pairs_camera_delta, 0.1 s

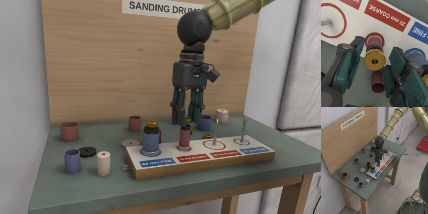R 72 27 647, -6 96 27, -88 8 -46, 40. Camera 1180, 5 -96 -27

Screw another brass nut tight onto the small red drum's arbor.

position x=+0 y=-1 z=+0 rotation rx=+0.0 ry=+0.3 rz=+0.1 grip=-24
